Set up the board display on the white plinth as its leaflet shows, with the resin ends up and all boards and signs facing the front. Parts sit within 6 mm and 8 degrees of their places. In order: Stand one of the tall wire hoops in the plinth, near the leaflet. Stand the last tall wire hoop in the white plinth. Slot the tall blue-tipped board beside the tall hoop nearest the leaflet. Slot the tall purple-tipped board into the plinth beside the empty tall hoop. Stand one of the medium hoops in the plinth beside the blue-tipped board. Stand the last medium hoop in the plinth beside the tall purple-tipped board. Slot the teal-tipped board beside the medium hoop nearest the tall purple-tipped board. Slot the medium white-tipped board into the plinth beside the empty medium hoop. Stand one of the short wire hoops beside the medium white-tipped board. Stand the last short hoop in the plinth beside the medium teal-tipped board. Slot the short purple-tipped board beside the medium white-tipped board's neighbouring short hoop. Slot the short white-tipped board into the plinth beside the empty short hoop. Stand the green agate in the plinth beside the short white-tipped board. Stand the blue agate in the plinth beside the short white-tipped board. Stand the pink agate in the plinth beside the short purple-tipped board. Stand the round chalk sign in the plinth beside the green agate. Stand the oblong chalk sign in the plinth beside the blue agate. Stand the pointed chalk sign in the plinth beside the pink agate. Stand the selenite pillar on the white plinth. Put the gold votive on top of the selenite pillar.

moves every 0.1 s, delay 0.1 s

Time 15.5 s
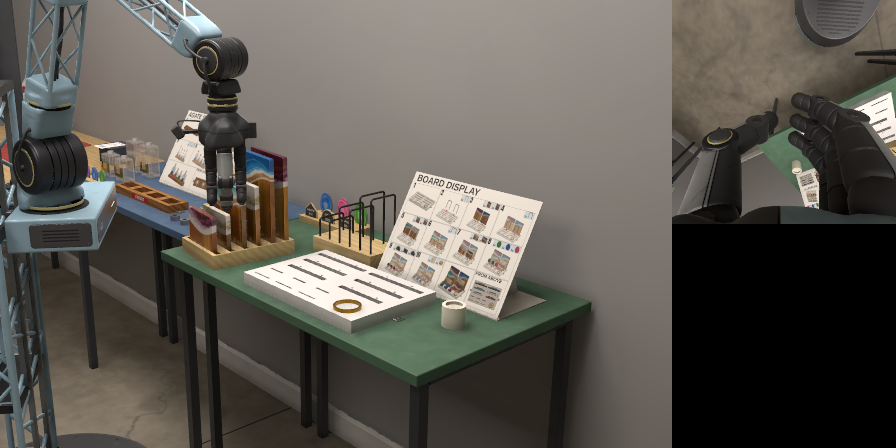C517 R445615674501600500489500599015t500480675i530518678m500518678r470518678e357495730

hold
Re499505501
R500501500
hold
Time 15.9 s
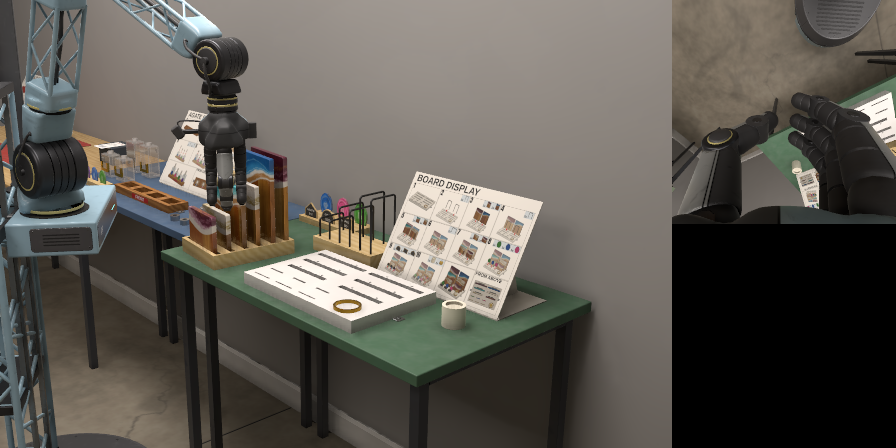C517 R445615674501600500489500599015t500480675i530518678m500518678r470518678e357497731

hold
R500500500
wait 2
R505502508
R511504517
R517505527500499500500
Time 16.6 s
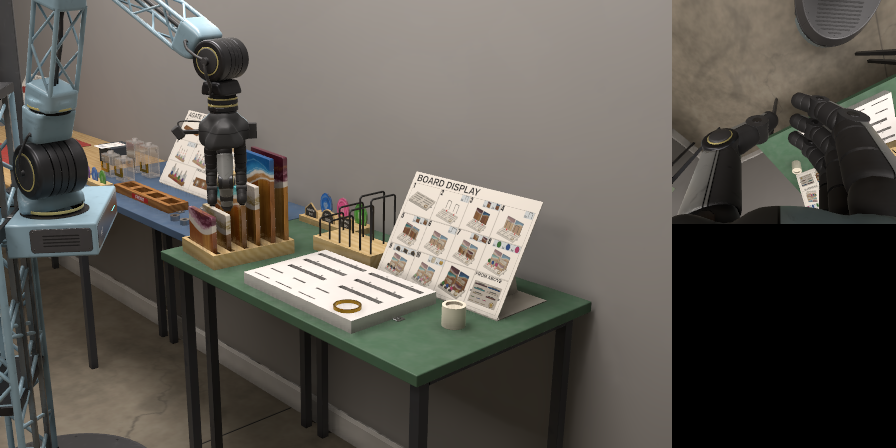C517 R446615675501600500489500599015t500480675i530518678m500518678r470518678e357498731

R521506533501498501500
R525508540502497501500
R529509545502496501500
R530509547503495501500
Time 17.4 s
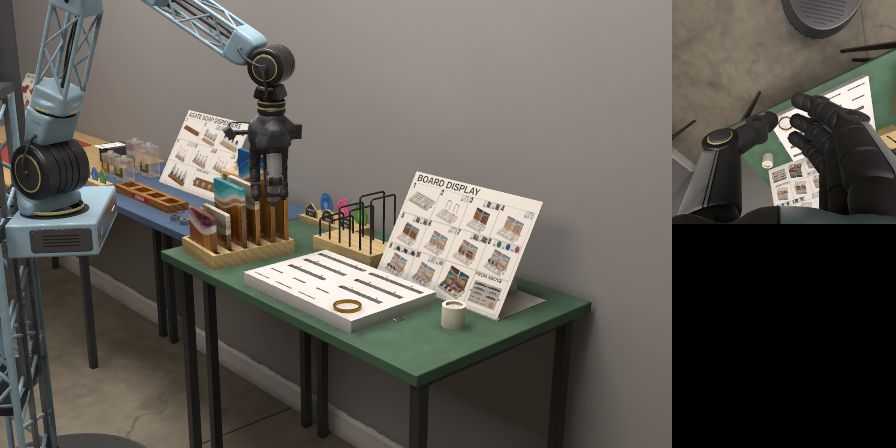C517 R468621709497600505479495598015t500480675i530518678m500518678r470518678e370501732

R530509548504493501500
R531509547505493502500
R531509547505493502500
R531510547505493501500
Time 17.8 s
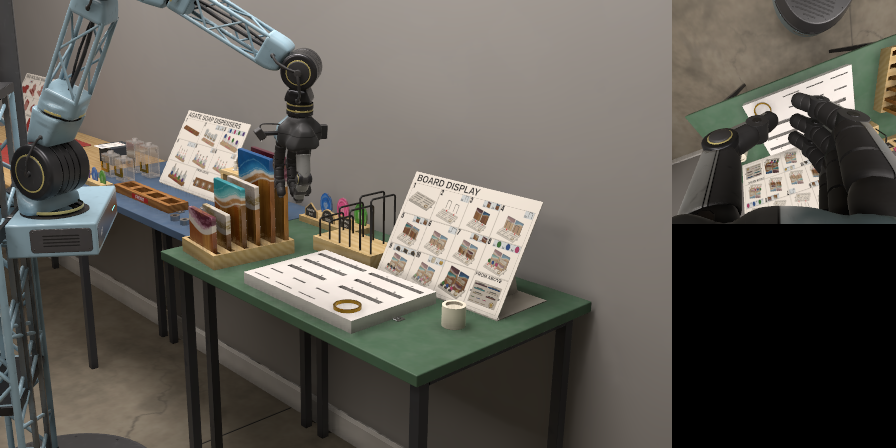C517 R480625729494599510469489595015t500480675i530518678m500518678r470518678e382506732

R531510547505493501500
R530509547504493501500
R531510547504493501500
R531509548505492501500
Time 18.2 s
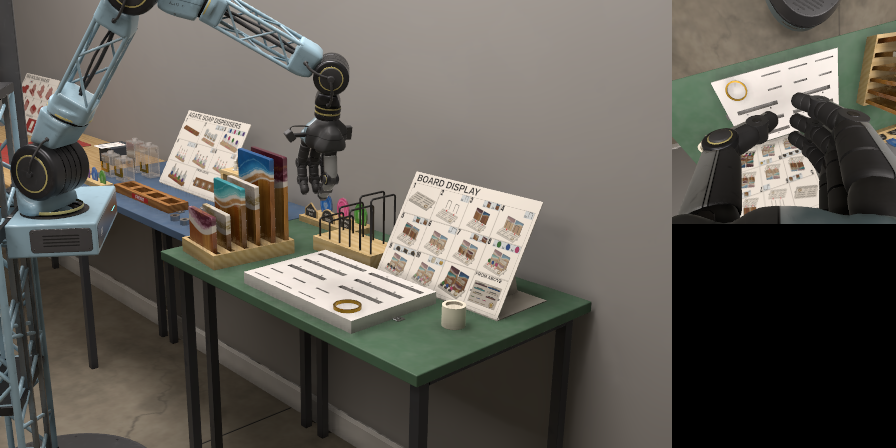C517 R493629749490598515460482590015t500480675i530518678m500518678r470518678e396513732

R531509547505492502500
R531510547505493501500
R530510548504494501500
R530510547504494501500
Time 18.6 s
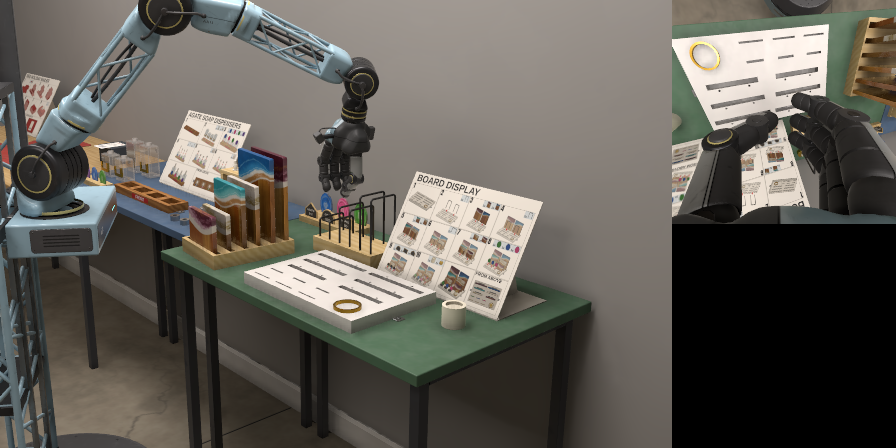C517 R507633769485597520451475584015t500480675i530518678m500518678r470518678e411524735

R531510547504493501500
R531511547504494501500
R530510548504495501500
R529510547503495500500
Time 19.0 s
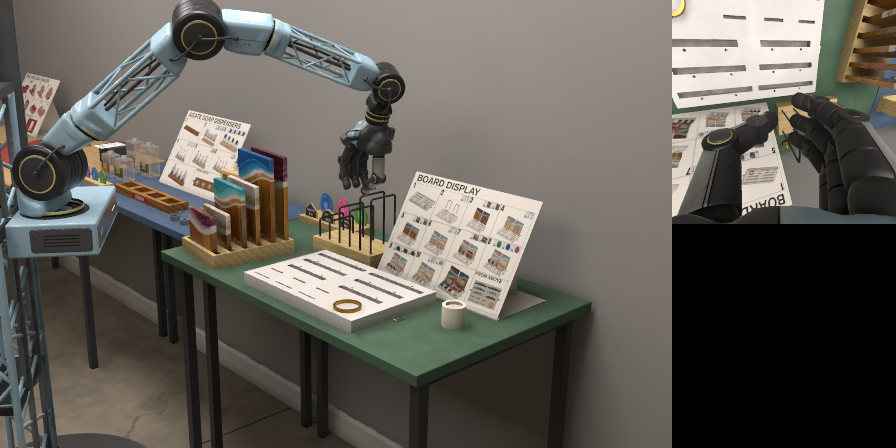C517 R520637789480595523444470577015t500480675i530518678m500518678r470518678e427538743

R529510545503495500500
R525509541
R521509535501499500500
R514509526
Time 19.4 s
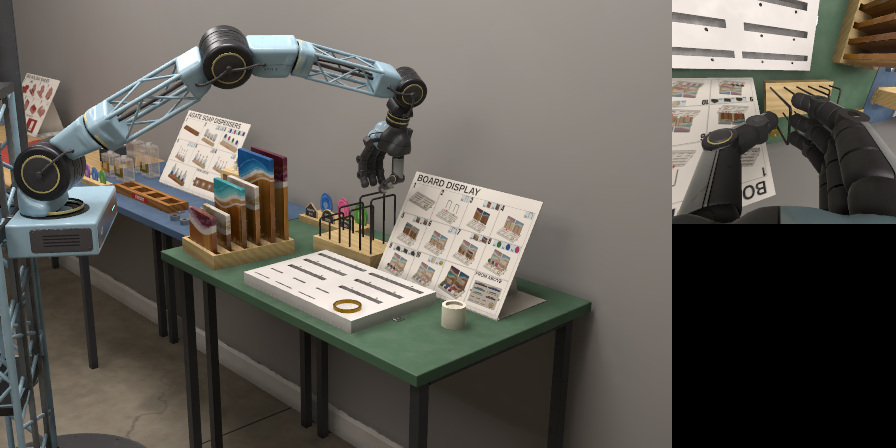C517 R531641808478594525440466572015t500480675i530518678m500518678r470518678e439555754

R510509518
R505507510
R502505505
R500503502
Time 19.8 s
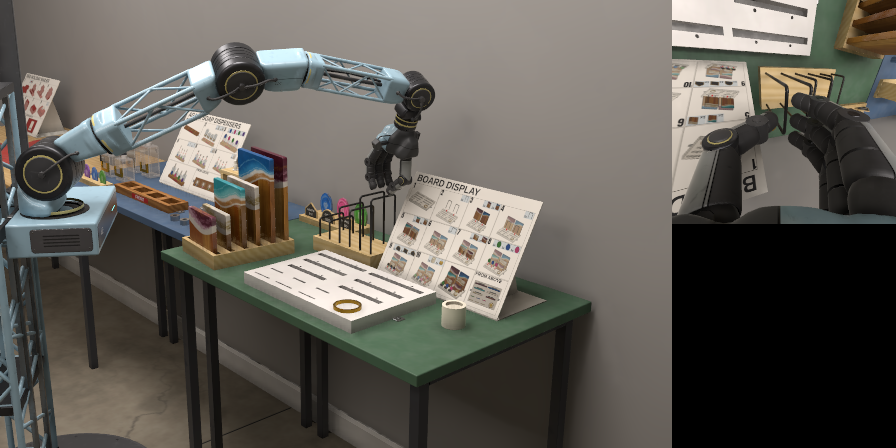C517 R536644816477594526440466572015t500480675i530518678m500518678r470518678e443564761

hold
hold
hold
R498505503501500499500
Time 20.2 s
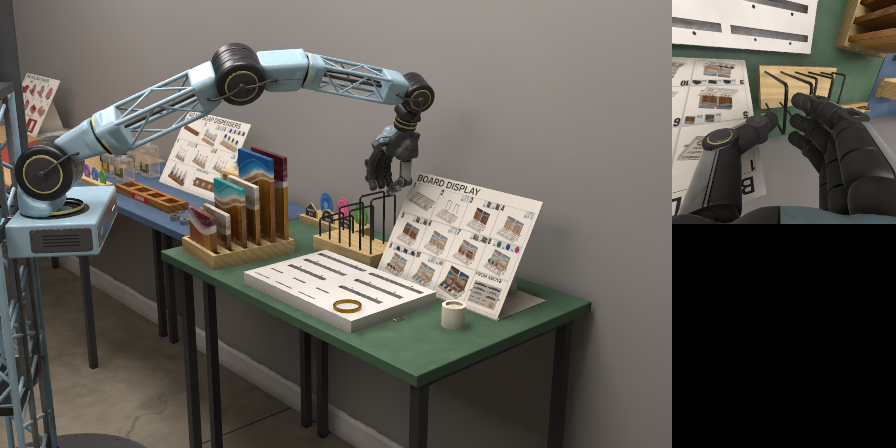C517 R536645817478594526440466572015t500480675i530518678m500518678r470518678e443564761

R497511506502500499500
R497513506
R497513504
R498509503
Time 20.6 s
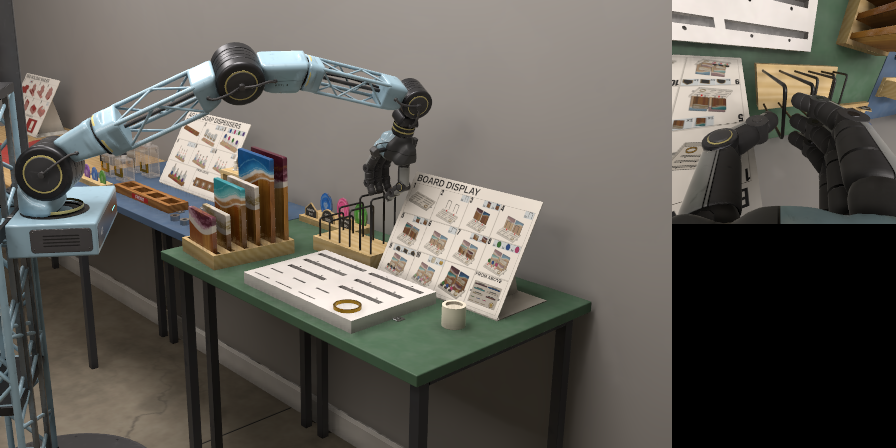C517 R535649819479594527439465571015t500480675i530518678m500518678r470518678e443564761

R498506502
hold
hold
hold
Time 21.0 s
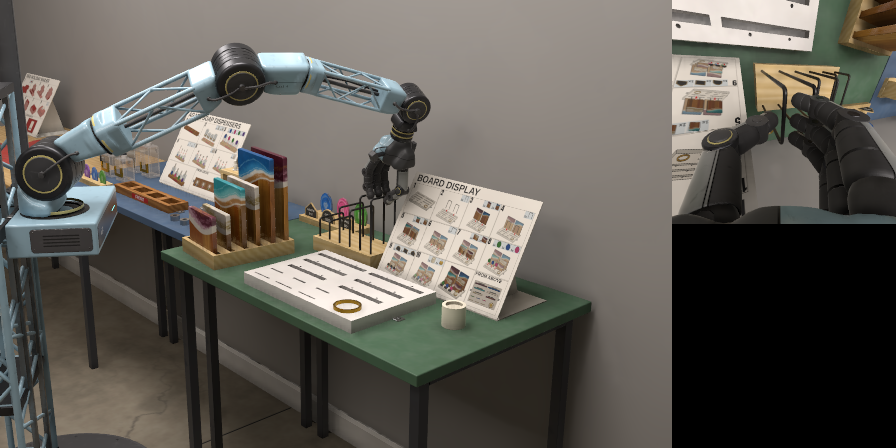C517 R535652820479594527439465571015t500480675i530518678m500518678r470518678e444564761

Rt500501500i500499500m500499500r500499500
R501500501t500504500i500496500m500496500r500496500
hold
Rt500504500i500496500m500496500r500496500
Rt500504500i500496500m500496500r500496500
Rt500504500i500496500m500496500r500496500
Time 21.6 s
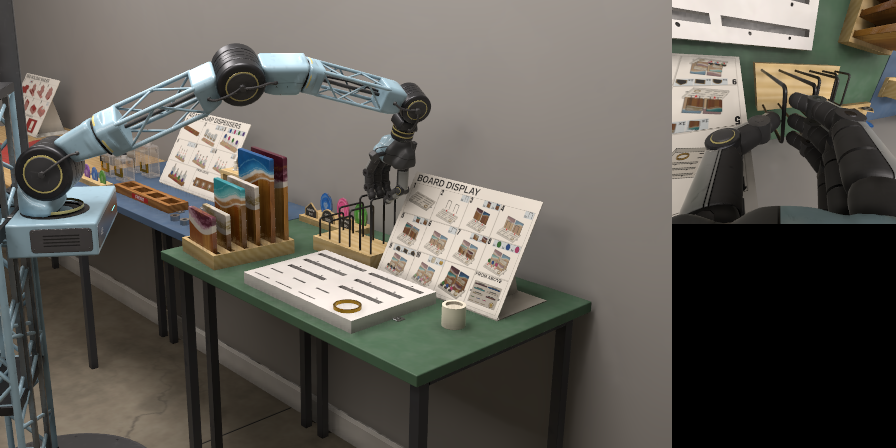C517 R535652820479594527439465571008t500483675i530514678m500514678r470514678e444564761

Rt500504500i500496500m500496500r500496500
Rt500499500i500501500m500500501r500495500
R500500500t500506497i500497498m500497498r500497498
Rt500514494i500493497m500493497r500494497
Rt500521490i500489496m500490495r500491495
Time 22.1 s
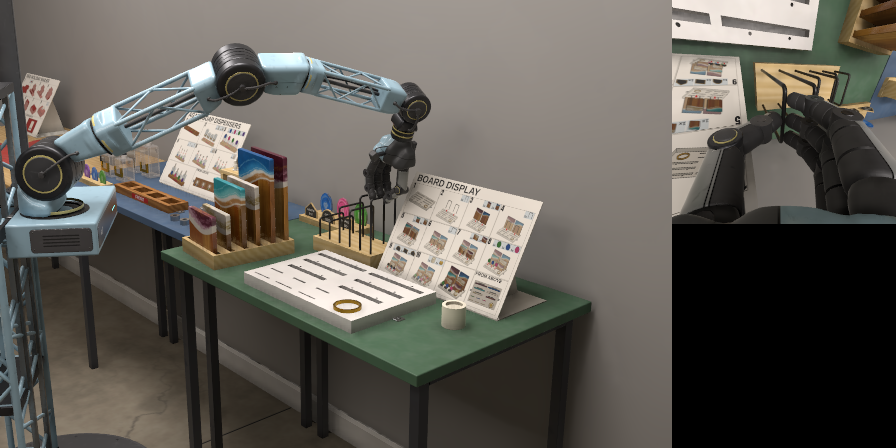C517 R535652820479594527439465571002t500486675i530511678m500511678r470510678e444564761

Ri500490496
Ri500490496m500490496r500490496
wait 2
R500490500
R500480500
R500473500
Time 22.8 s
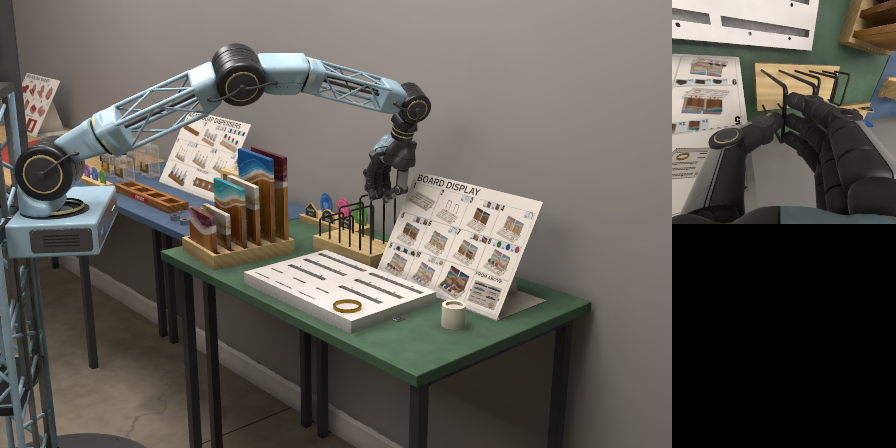C517 R535651820479594527439465571000t500487675i530511678m500511678r470510678e443564761

R499472499
R497471497500502500500
R492472494500504500500
R487475490500509500500
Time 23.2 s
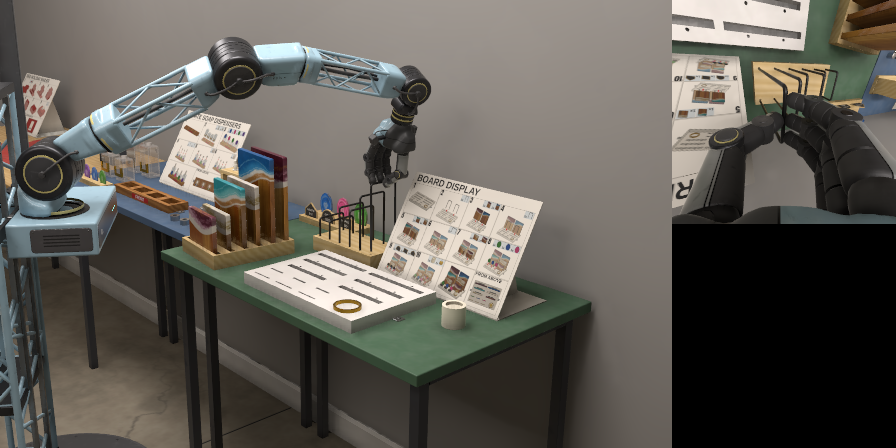C517 R534639819479594528440465572000t500487675i530511678m500511678r470510678e441560761

R482479486500514500500
R480483482501517500500
R480486480501518500500
R484489479500519501500
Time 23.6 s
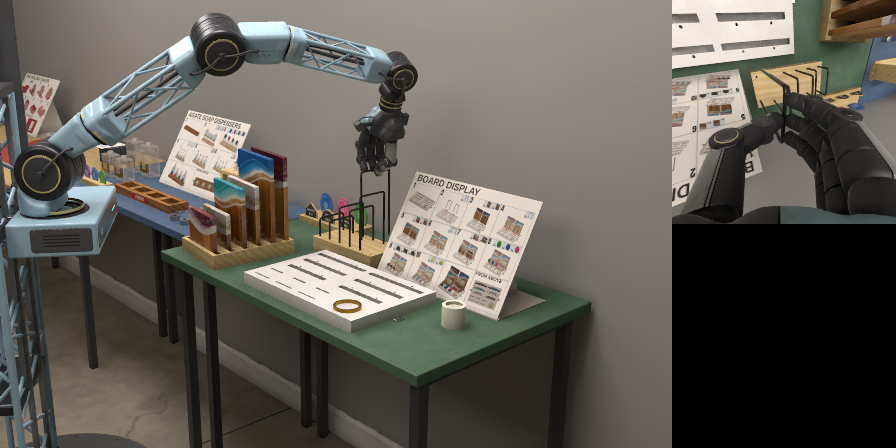C517 R528631814485594531454465582000t500487675i530511678m500511678r470510678e432544754

R488491479500519501500
R492493479501519501500
R496495478501519500500
R500497478500519500500
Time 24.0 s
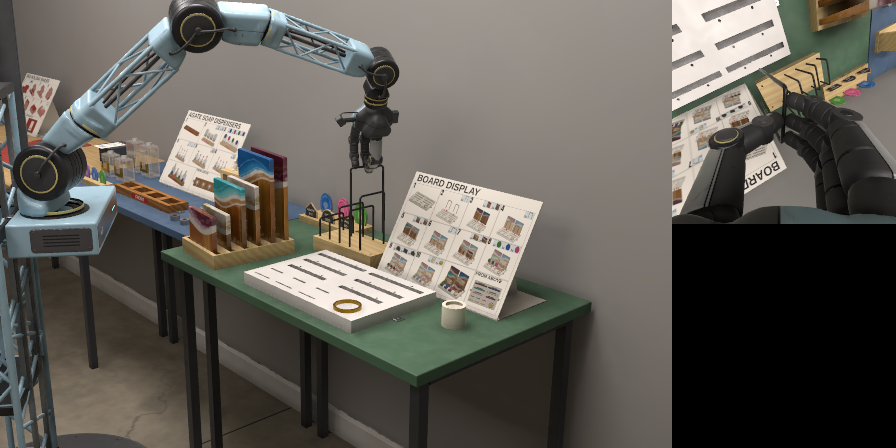C517 R523627806493593535478464591000t500487675i530511678m500511678r470510678e421532747

R503499478500519500500
R506501478500519501500
R508502478500519500500
R510503477500519500500
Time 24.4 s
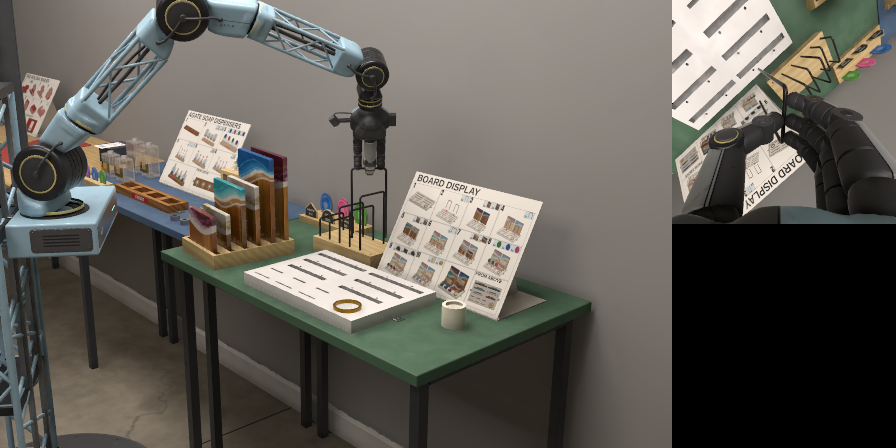C517 R524627796503593536505464593000t500487675i530511678m500511678r470510678e415526745

R510503477500519500500
R511504476500520500500
R512505477500519500500
R513506477500519500500
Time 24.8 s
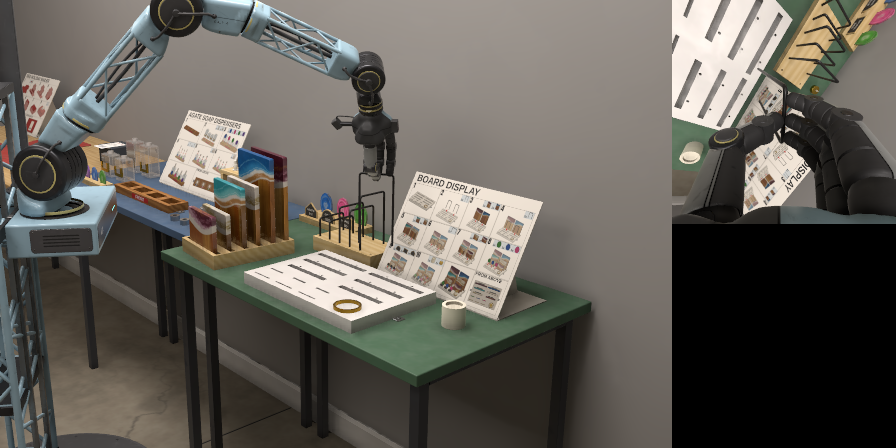C517 R529628787513593534531463588000t500487675i530511678m500511678r470510678e413524744

R514507476500519500500
R515508476500519500500
R515508475500519499500
R515510476500518499500
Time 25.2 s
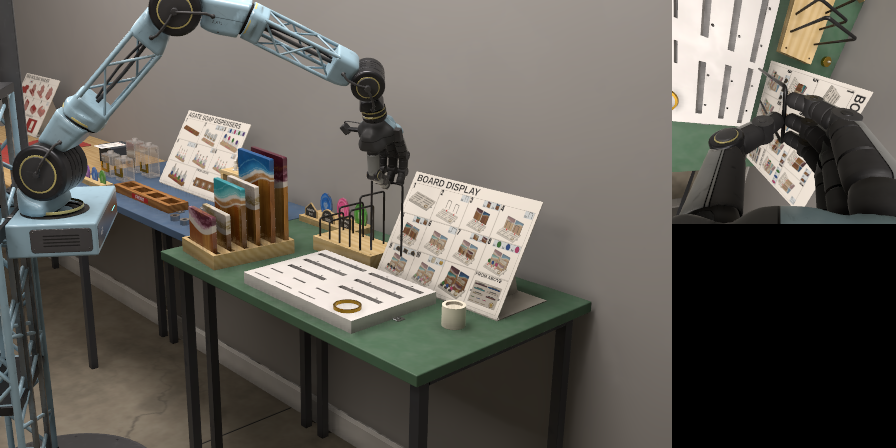C517 R535631777521593530554463576000t500487675i530511678m500511678r470510678e413524744

R514510478500516500500
R513512481499511500500
R510513484499507500500
R506511489
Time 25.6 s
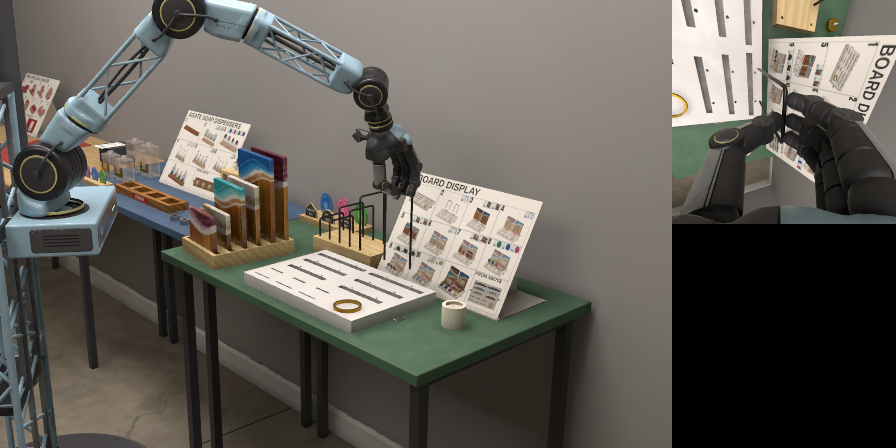C517 R541636767527593525570463562000t500487675i530511678m500511678r470510678e416527745

R503509494
R502506498
R500503499
hold
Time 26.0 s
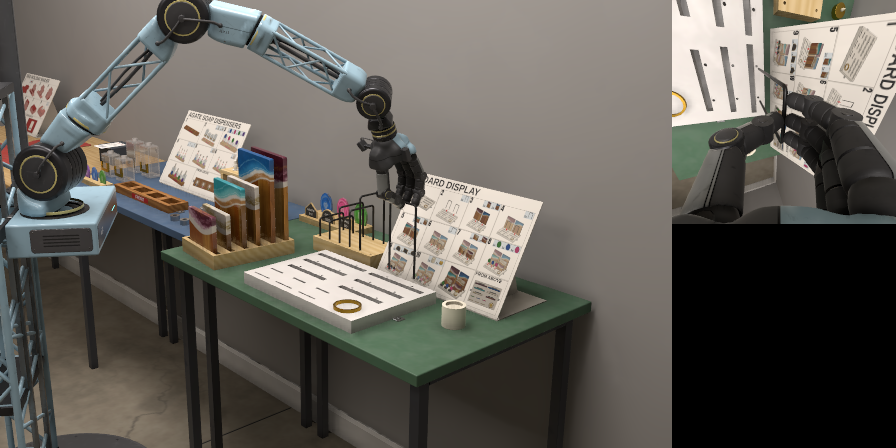C517 R543640764528593524571463560000t500487675i530511678m500511678r470510678e418529744

Ri500489496m500491497
hold
R500500500
R500500500
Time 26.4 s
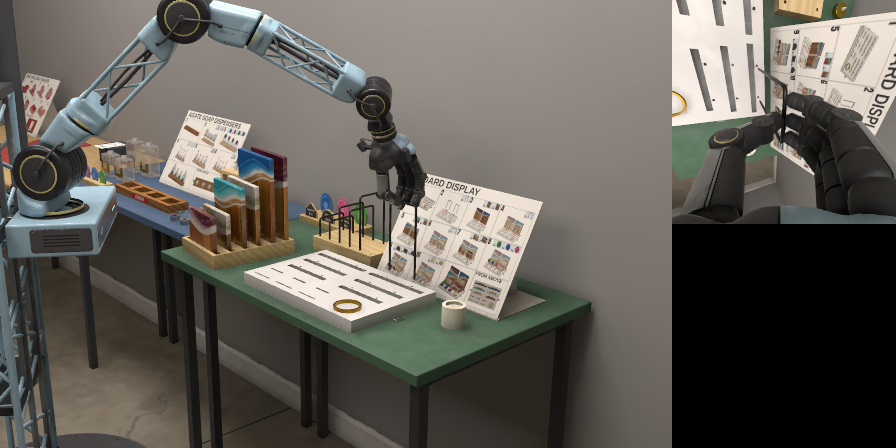C517 R543640764528593524571463560000t500487675i530511678m500511678r470511678e418529744

R499502500
R498504501
R497505501
R497505501
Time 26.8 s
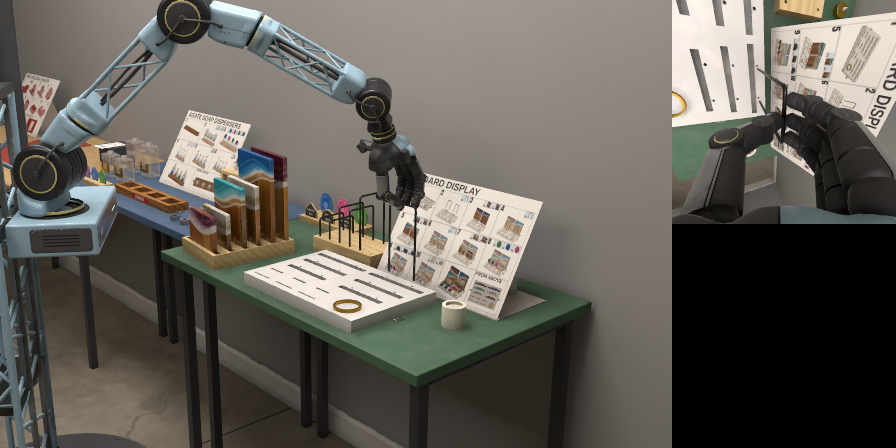C517 R542641764528593523571463560000t500487675i530511678m500511678r470511678e418529744

R498505500
R498505500
R499505500
R499505500
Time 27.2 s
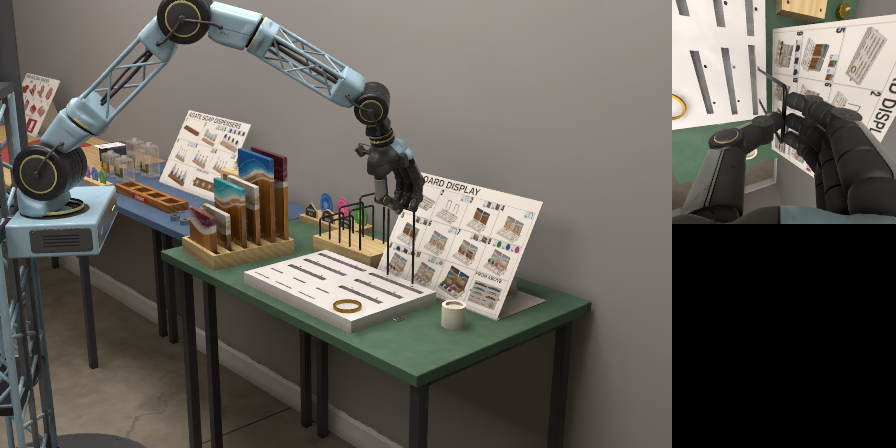C517 R542644764528593523571463560000t500487675i530511678m500511678r470511678e418529744

R500505500
R500505500
R500506500
R499499500
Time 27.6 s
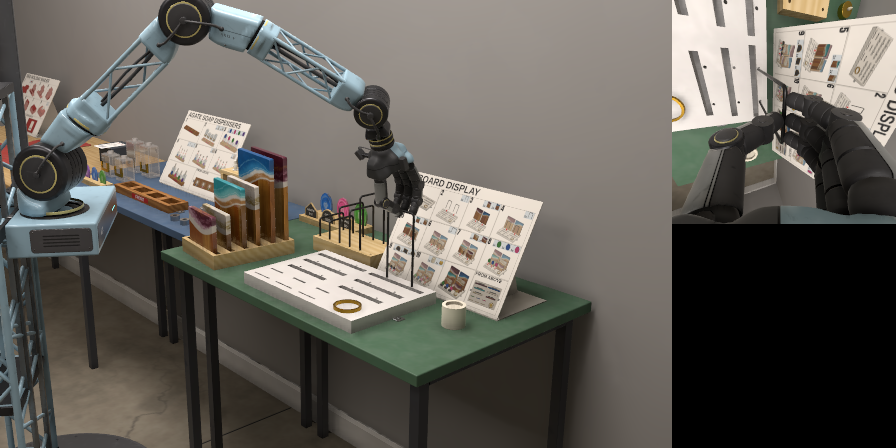C517 R541645764528593524571463560000t500487675i530511678m500511678r470511678e419530743

hold
hold
R500500500
hold
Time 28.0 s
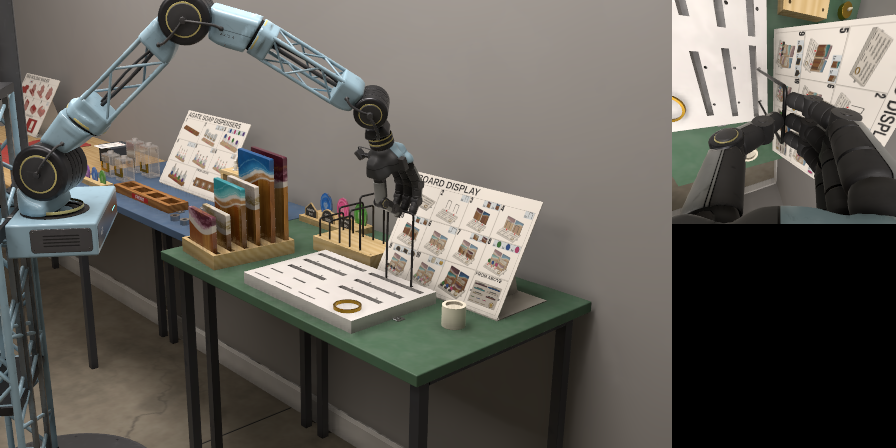C517 R541645764528593523571463560000t500488675i530511678m500511678r470511678e419529743

Rt500518491i500489495r500489495
R501497500
R502491499
R503488498
R503488497
R503492497
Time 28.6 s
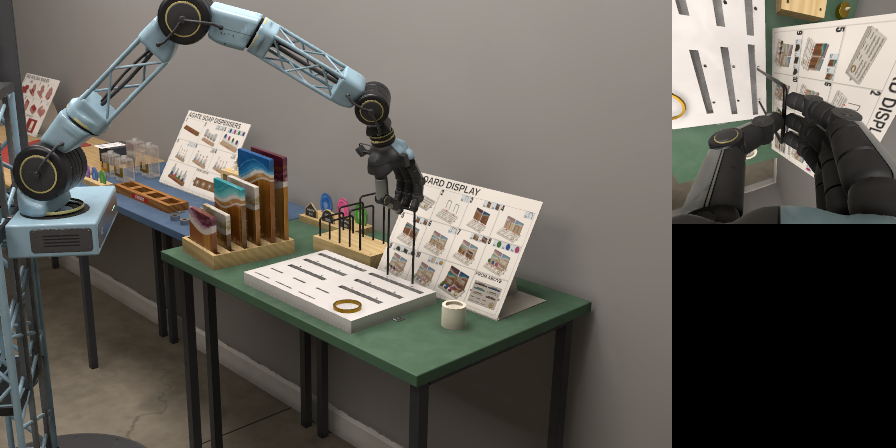C517 R542643764528593523571463560000t500487675i530511678m500511678r470511678e418529743

R502496498
R500498499
hold
R500499500
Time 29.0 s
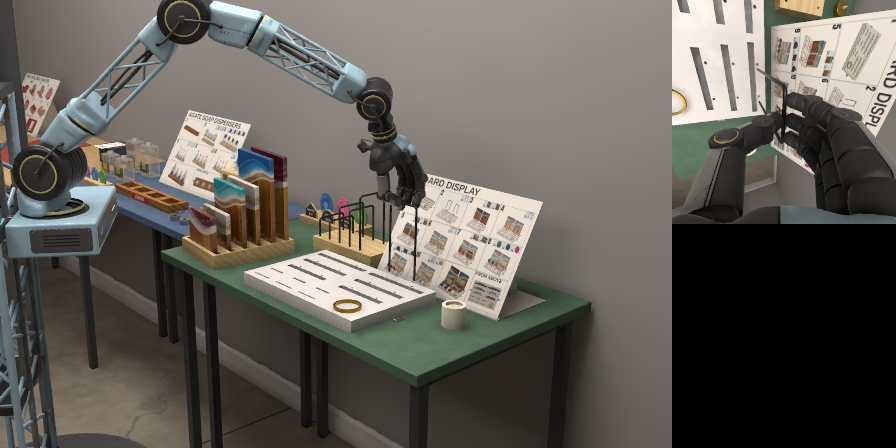C517 R543641763528593523571463560000t500487675i530511678m500511678r470511678e418529743

hold
hold
R499500501
R499502502
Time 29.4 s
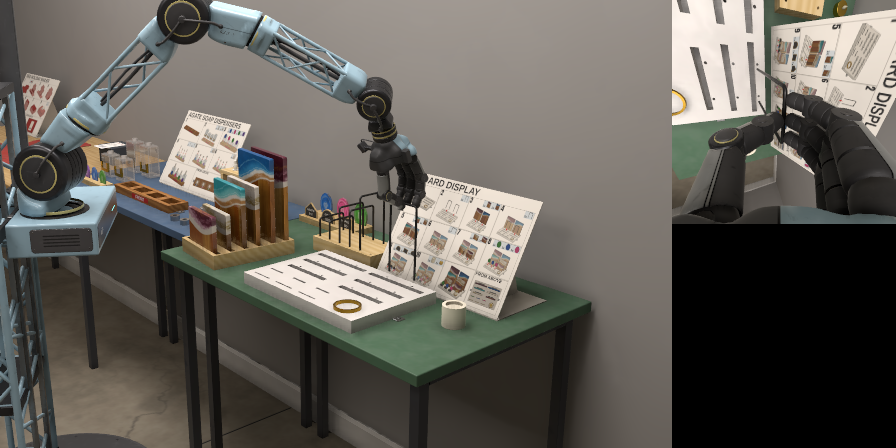C517 R543640763528593523571463560000t500487675i530511678m500511678r470511678e418529743

R498503503
R498504504
R498504504
R498504503
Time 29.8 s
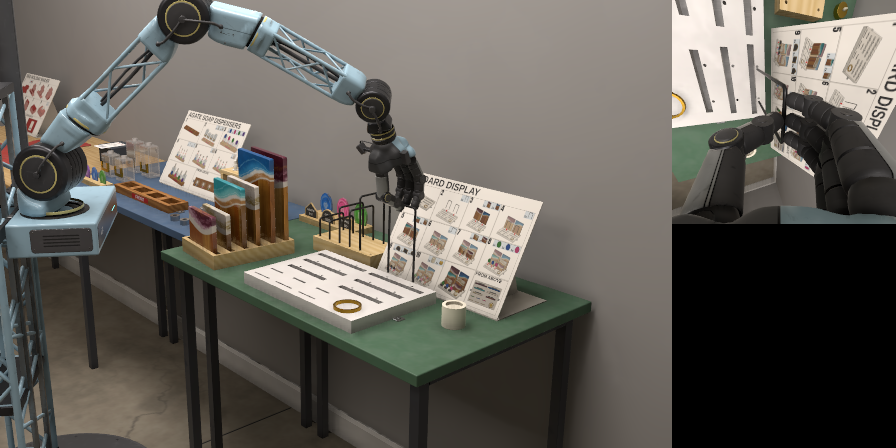C517 R542642764528593524571463560000t500487675i530511678m500511678r470511678e418529744

R498504503
R498505502
R499505501
R500506499
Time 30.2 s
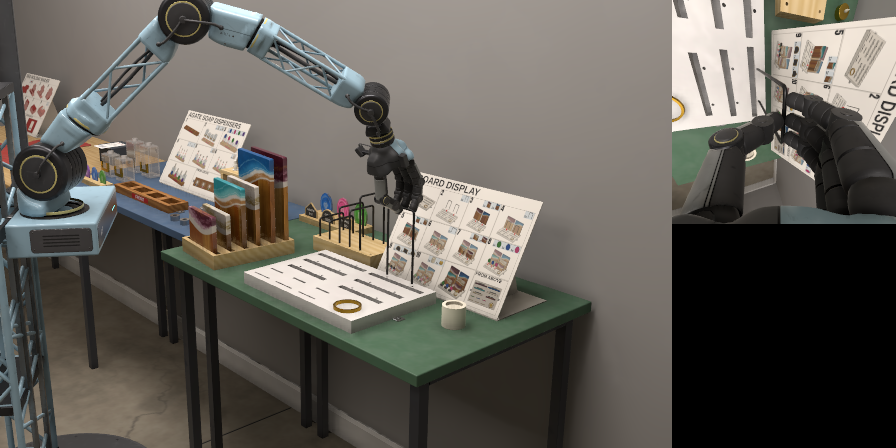C517 R542644766528593523571463560000t500487675i530511678m500511678r470511678e418529744

R500505499
R500505500
R500505500
R500506500
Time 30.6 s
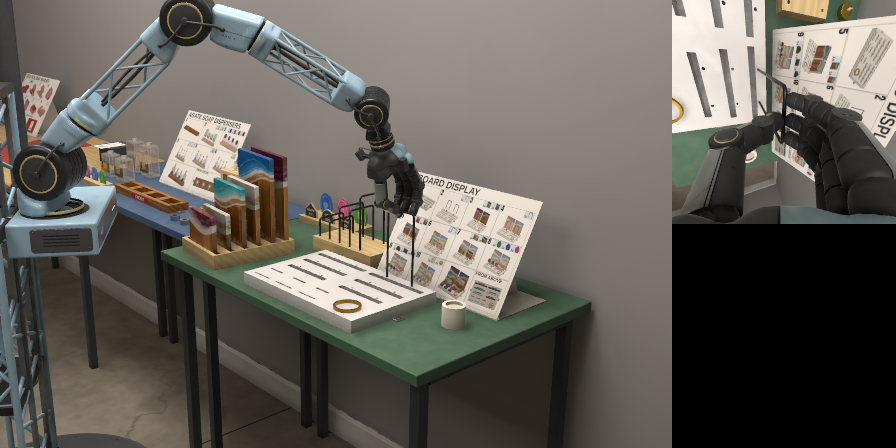C517 R542646765528593523571463560000t500487675i530511678m500511678r470511678e419530744

R500506500
R499506500
R499505500
R500505500
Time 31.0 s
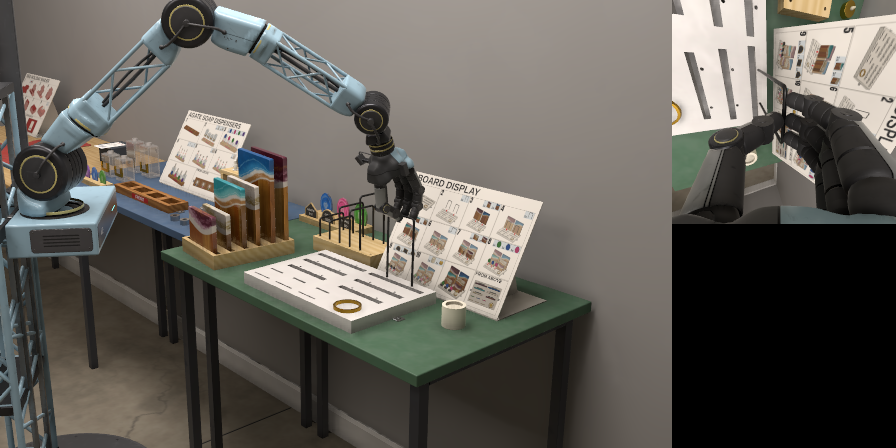C517 R542649765528593523571463560000t500487675i530511678m500511678r470511678e420531744

R500505500
R500505500
hold
R500499500
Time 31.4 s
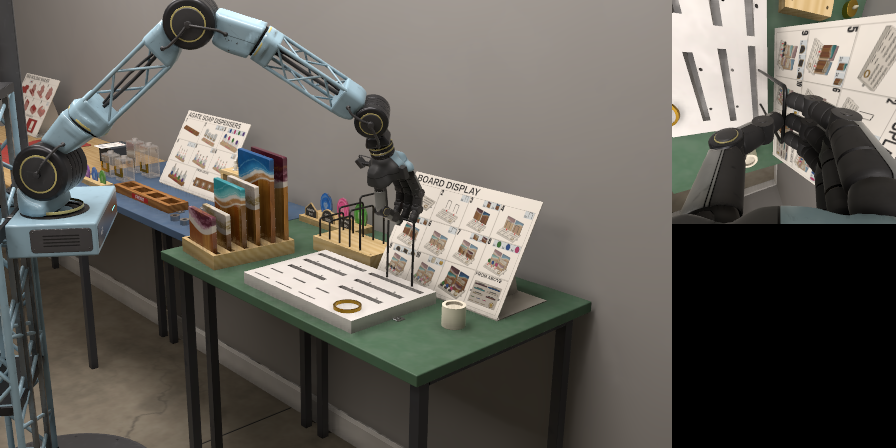C517 R542651765528593524571463560000t500487675i530511678m500511678r470511678e421532743

R500499500
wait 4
Rt500511495i500492497m500494498r500493497
R500499500t500503499i500498499m500499499r500498499
Rt500499500i500501500m500501500r500501500
hold
Ri500501500m500501500r500501500
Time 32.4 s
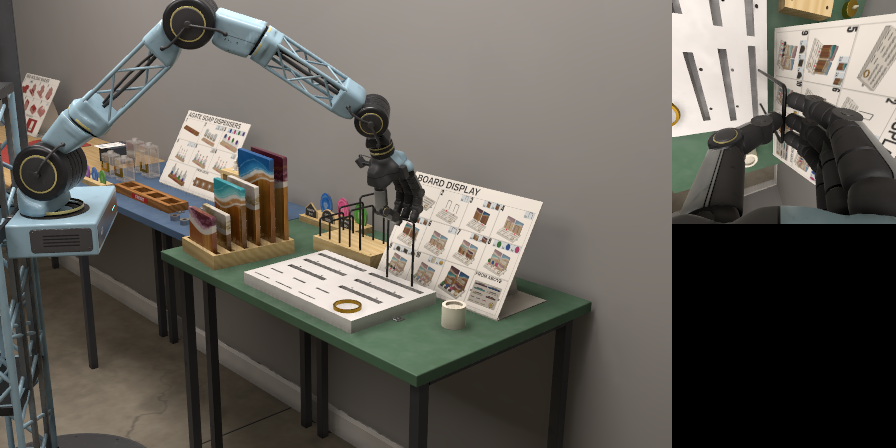C517 R542651765528593523571463560004t500485675i530512678m500512678r470512678e421532743

Rt500500499i500501500m500501500
Rt500497500i500504500m500504500r500504500
Rt500494500i500505500m500506500r500505500
Ri500505500r500505500
hold
R498495499
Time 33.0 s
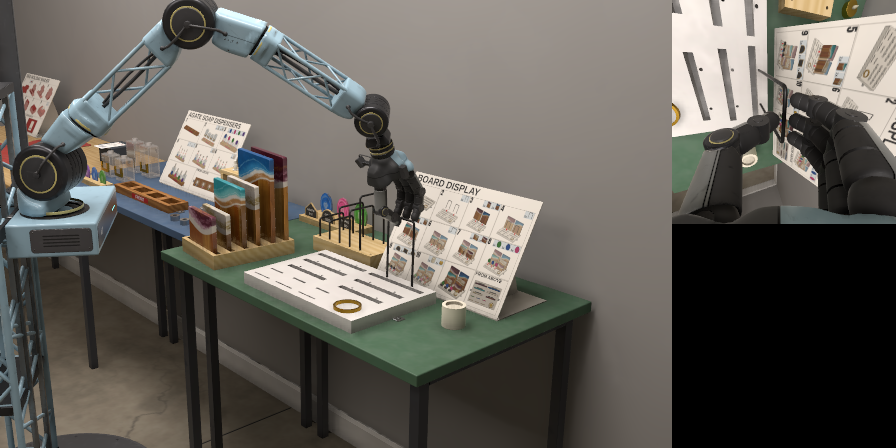C517 R542651765528593523571463560014t500481675i530517678m500517678r470517678e421532743

R496487497
R494479496
R492476497500499500500
R493478502500495500500
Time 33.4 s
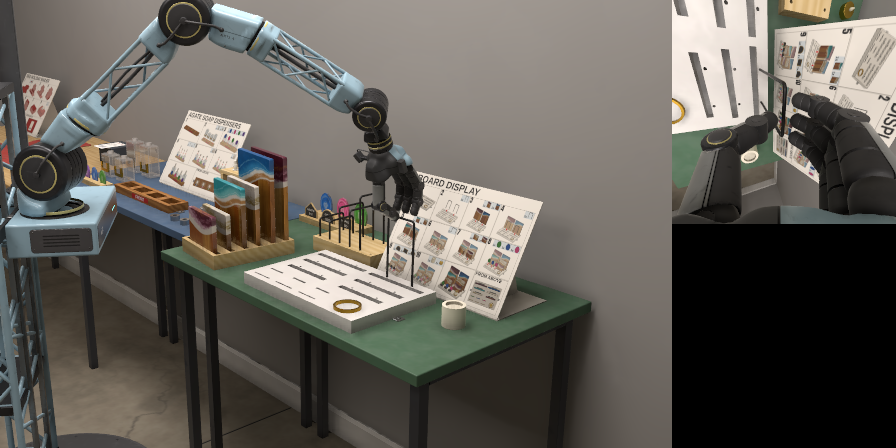C517 R540646764528593523571463560016t500479675i530518678m500519678r470518678e418529743

R494481508500490500500
R495487514500486500500
R495490518500483500500
R495493521500482500500
